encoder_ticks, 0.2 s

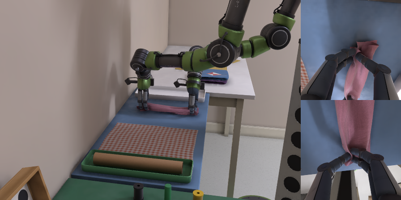R joints -51 12 70 38 -74 97, 333 180 801, 3 -3 -100, 58 -82 4, 0, tips 0 -8 144, 12 7 145, -12 6 145. L joints 20 5 79 38 -75 99, 503 308 801, -2 3 -100, 58 -81 -3, 0, tips 0 19 143, 12 4 145, -12 1 145. Torso joints 729. Base. Camera -571 1278 1365, 68 -64 -34, -68 -73 1
1472,2189,2840,2477,1205,3154,0,0,-8,144,12,7,145,-12,6,145,2272,2107,2946,2477,1190,3171,0,0,19,143,12,4,145,-12,1,145,729,0,0,2048

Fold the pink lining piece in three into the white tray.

1496,2166,2942,2469,1129,3182,0,0,7,136,12,-3,141,-12,-5,140,2252,2101,3023,2462,1145,3232,0,0,6,139,12,14,139,-12,11,140,729,0,0,2048
